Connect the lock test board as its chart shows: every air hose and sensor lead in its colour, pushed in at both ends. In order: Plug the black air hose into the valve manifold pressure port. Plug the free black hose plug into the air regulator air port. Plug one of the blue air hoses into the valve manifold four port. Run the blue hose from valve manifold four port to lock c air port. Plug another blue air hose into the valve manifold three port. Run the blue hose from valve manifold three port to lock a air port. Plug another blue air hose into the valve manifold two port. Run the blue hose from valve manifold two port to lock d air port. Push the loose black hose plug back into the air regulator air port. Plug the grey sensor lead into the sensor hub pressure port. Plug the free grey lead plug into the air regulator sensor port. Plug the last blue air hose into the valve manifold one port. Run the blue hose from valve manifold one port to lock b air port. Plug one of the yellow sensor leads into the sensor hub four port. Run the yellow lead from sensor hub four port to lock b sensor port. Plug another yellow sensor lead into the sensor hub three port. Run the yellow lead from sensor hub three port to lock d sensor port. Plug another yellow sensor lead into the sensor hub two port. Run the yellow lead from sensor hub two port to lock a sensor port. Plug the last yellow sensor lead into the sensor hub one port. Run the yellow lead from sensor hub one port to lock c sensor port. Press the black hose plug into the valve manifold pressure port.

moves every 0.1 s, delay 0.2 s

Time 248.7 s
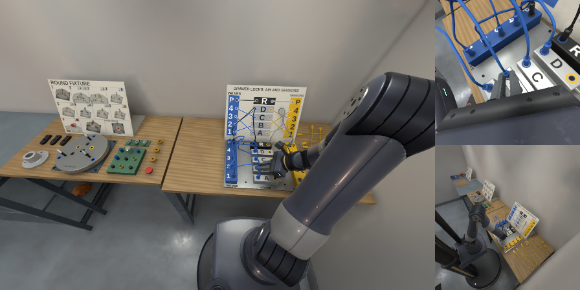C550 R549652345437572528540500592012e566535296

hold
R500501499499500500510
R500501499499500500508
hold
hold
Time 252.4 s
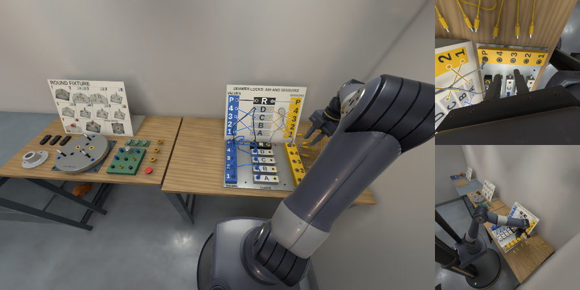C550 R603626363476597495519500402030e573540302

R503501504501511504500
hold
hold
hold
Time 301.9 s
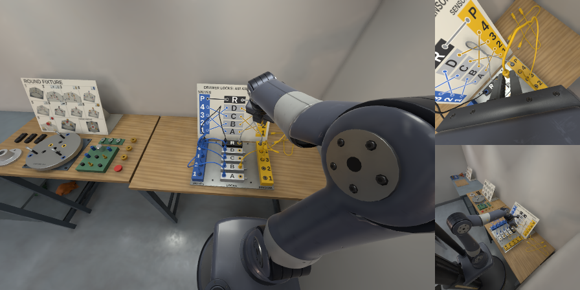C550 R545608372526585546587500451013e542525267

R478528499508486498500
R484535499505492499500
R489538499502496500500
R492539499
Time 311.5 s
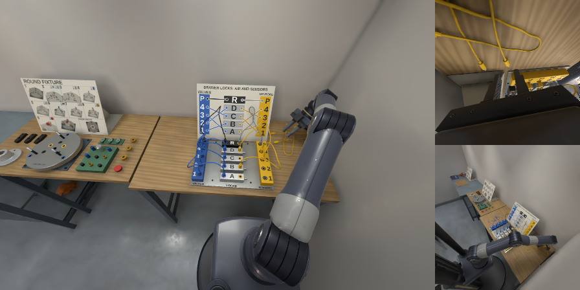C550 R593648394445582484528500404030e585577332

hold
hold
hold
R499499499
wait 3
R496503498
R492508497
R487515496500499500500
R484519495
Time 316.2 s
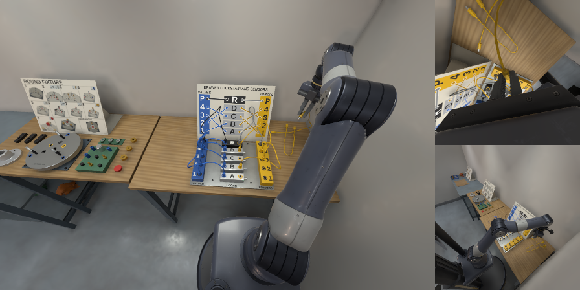C550 R595604383492599493571501430013e565542310

R502459488508490492500
R502458487509489493500
R502457487510488493500
R503455487510488493500
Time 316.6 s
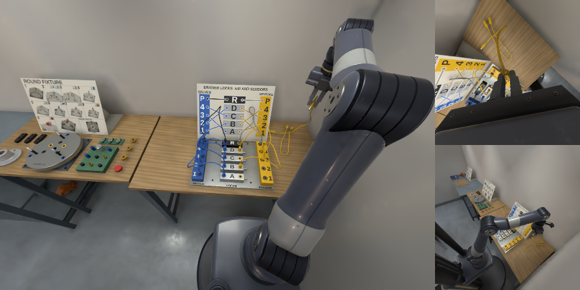C550 R596586378504600506582500442013e559534297

R503453487511488493500
R502453486512487494500
R502453486512487495500
R503452487512488495500
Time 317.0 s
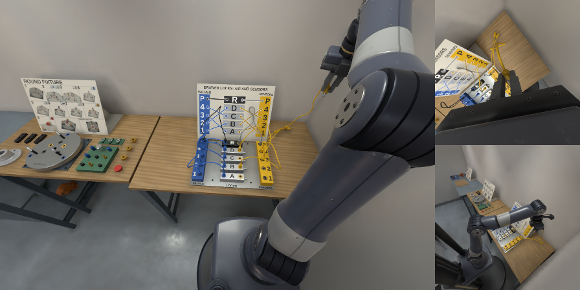C550 R597566373511596524591500459013e554528284

R503452487513487495500
R502453486513487496500
R503453486513488497500
R503457488511489498500
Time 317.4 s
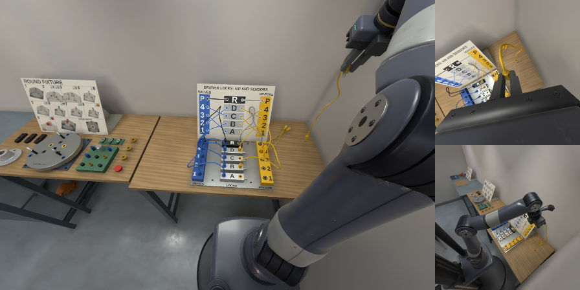C550 R598543366510588547598500480013e551526275

R502462490510490499500
R501474493508493499500
R501483495505495499500
R500492498
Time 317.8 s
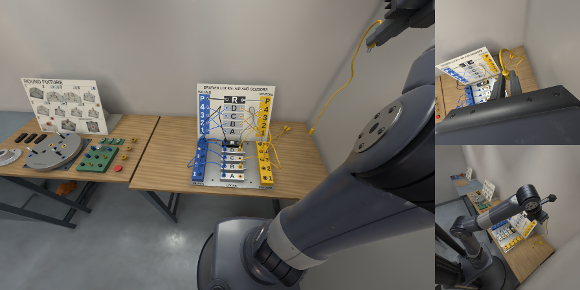C550 R599529363505581559600500492013e551526272

R500498500501499500500
hold
hold
hold
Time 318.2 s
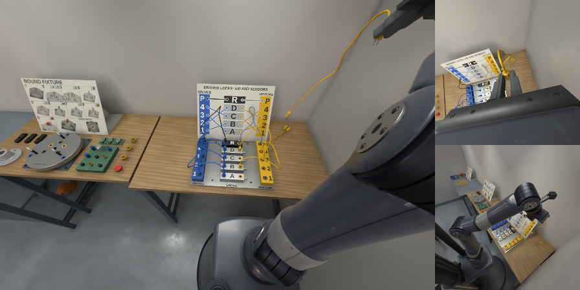C550 R599527362504580560600500494013e551526272

hold
R501500499
R501500500
hold
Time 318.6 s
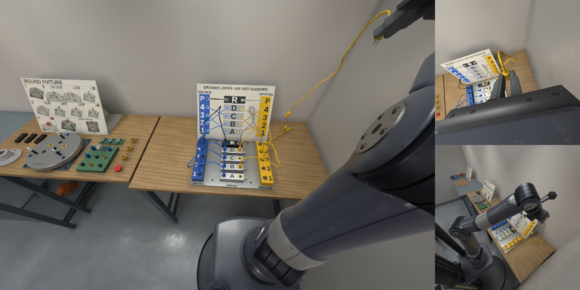C550 R599527362504580560600500494013e551526271

hold
hold
hold
hold
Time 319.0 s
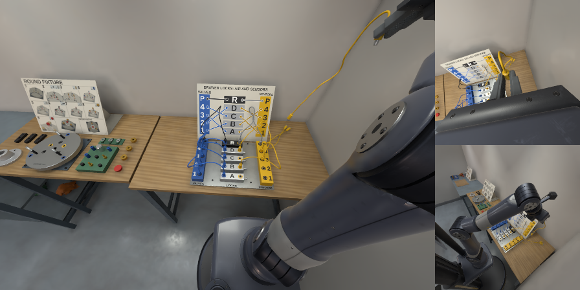C550 R599527362504580560600500494013e551526272

hold
hold
hold
hold
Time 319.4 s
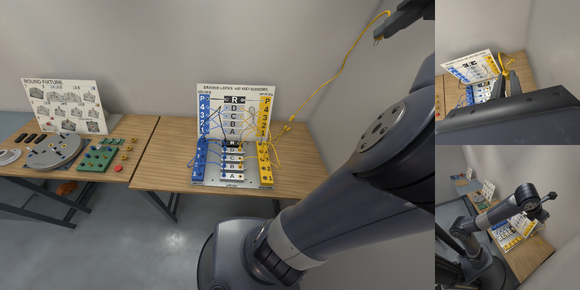C550 R599527362504580560600500494013e551526272

hold
hold
hold
hold
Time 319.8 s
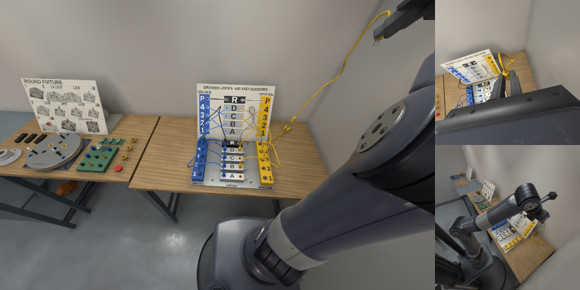C550 R599527362504580560600500494013e551526272

hold
hold
hold
hold
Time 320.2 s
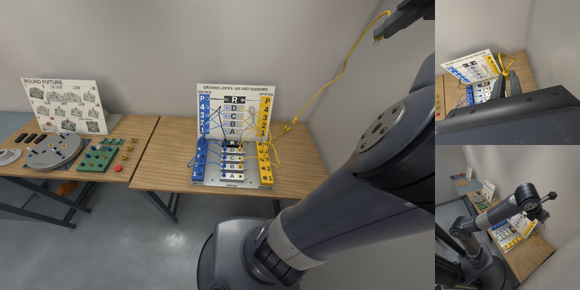C550 R599527362504580560600500494013e551526272

hold
hold
hold
hold
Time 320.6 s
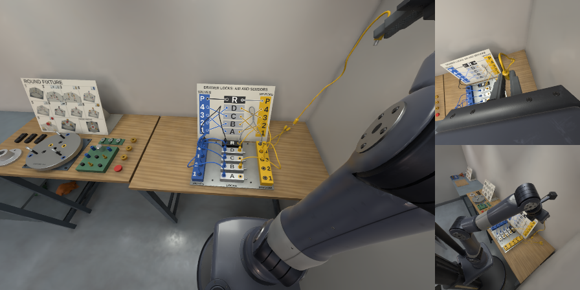C550 R599527362504580560600500494013e551526272

hold
hold
hold
hold
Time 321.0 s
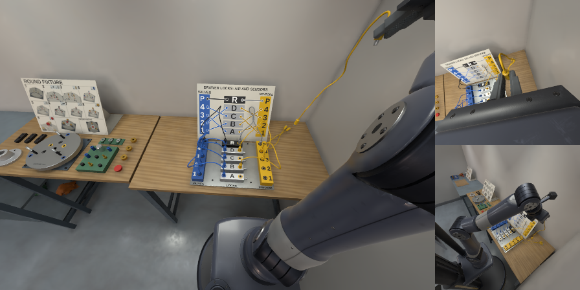C550 R599527362504580560600500494013e551526272

hold
hold
hold
hold
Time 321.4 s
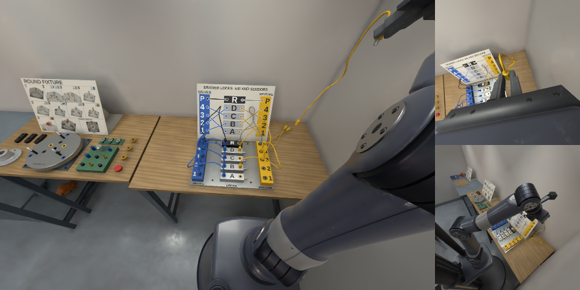C550 R599527362504580560600500494013e551526272

hold
hold
hold
hold
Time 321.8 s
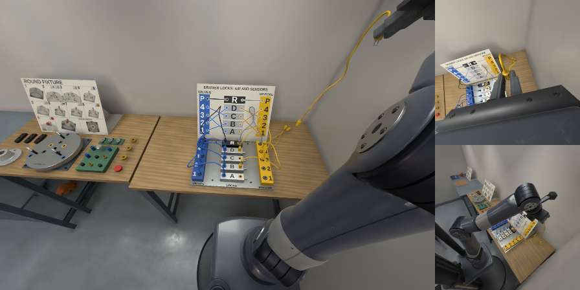C550 R599527362504580560600500494013e551526272

hold
hold
hold
hold
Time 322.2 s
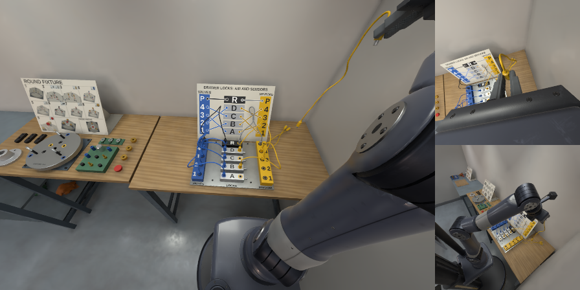C550 R599527362504580560600500494013e551526272

hold
hold
hold
hold
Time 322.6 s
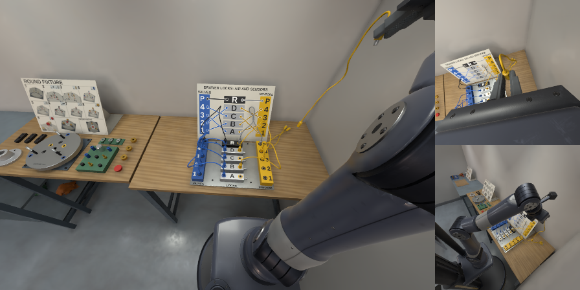C550 R599527362504580560600500494013e551526272

hold
hold
hold
hold
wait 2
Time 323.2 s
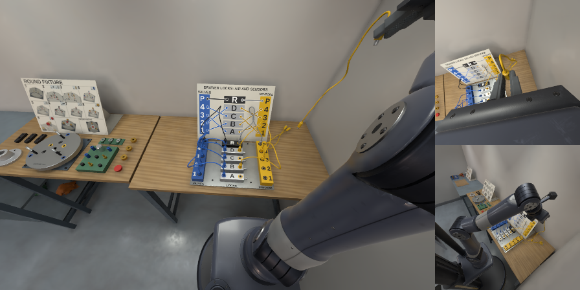C550 R599527362504580560600500494013e551526272

R500503496
R500507492500501500500
R500512486501501500500
R501517481501502500500
R501521476501502500500
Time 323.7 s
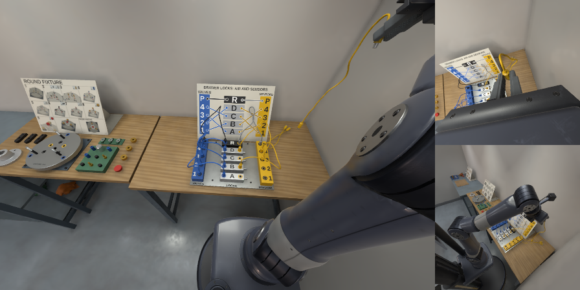C550 R599530360504579561600500493013e548525268

R501524473501502500500
R501527471501502500500
R500530469502502500500
R500532471502502500500
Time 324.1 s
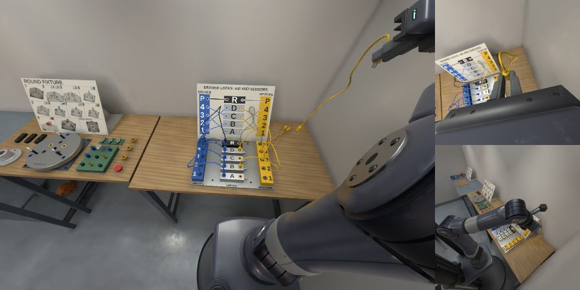C550 R600539350506578562600500491013e538525258

R500536474501502499500
R501541483501502499500
R500545491502501500500
R500546503502499500500
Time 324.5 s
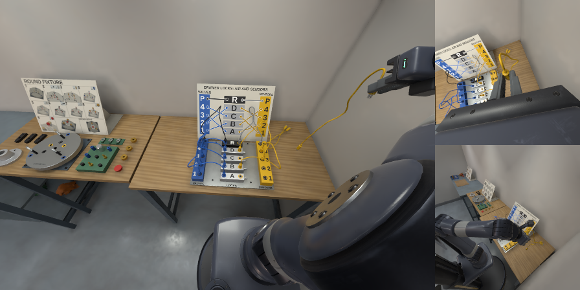C550 R600557338508576565599500487013e527527251

R500546514501498500500
R500546524501497500500
R499544529501497500500
R498544531501496500500
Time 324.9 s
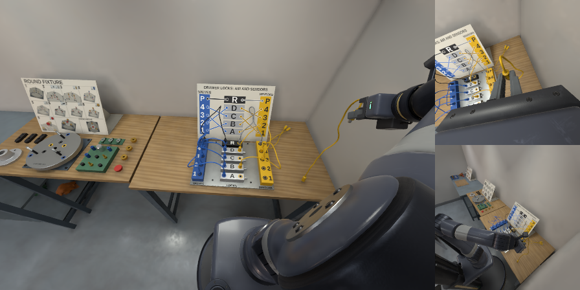C550 R600577343506574567599500490013e530526252

R496544530502494499500
R493544526503492500500
R489545523503489500500
R486542517503487500500
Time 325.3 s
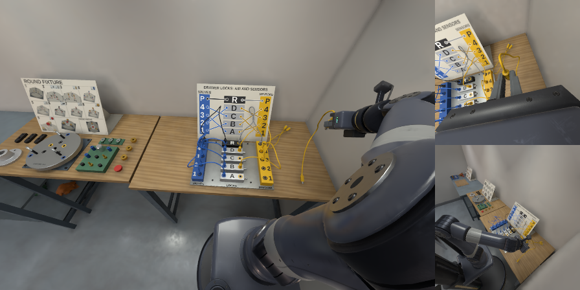C550 R598594354502573568600500497013e540525260

R483540511503486501500
R479538501504484501500
R475535491505483501500
R470533482505481502500
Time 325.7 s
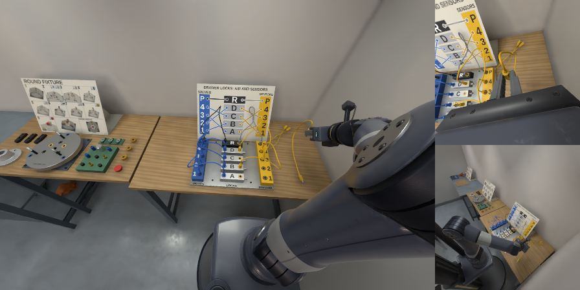C550 R592613360488570571599500516013e550525269

R467533477505479502500
R464532476505479502500
R461531476505480503500
R461529480504483503500
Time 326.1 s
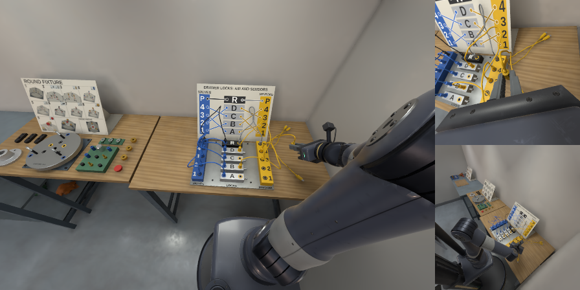C550 R578628352466563569590500544013e558527275

R463527484503487502500
R470523490501491501500
R477519496500495501500
R485513500
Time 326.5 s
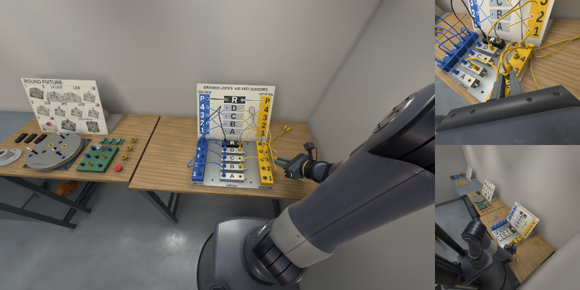C550 R562641344449558563578500563013e566530283

R492508501500499500500
R497504501
hold
hold
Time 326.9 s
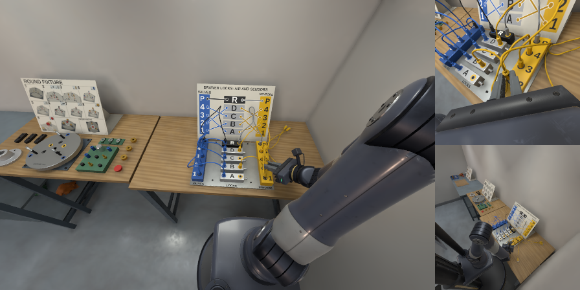C550 R557646344447558562576500565013e568532287

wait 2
R501501500501500500500
R502504500501500501500
R502506500
R502506500501500501500
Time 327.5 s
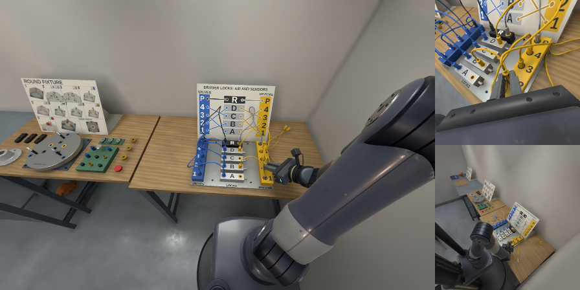C550 R557647344447557562576500565013e570533289

R501507500
R500507500
R500505500
R500504500
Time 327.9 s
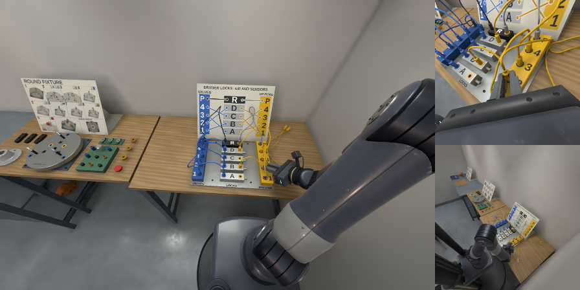C550 R557650344446556563576500565013e574535292

hold
hold
hold
R500504500
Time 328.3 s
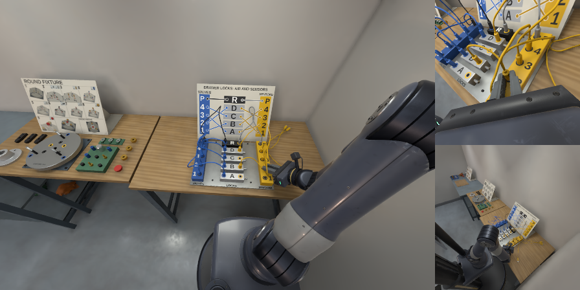C550 R557651344446556563576500565013e575536292

R500508500
R500510500
R500511500
R500509500
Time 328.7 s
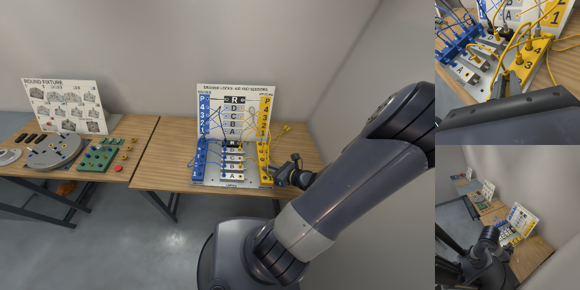C550 R558652345445554564576500565013e577538294

hold
R500504500
R500501500
R500500500
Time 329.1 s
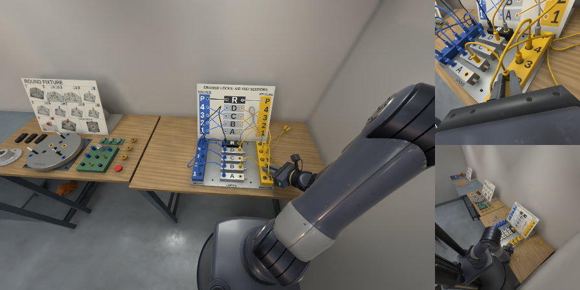C550 R558652345445554563576501565013e577538294

hold
hold
R500500500500500499510
R500500500500500499507
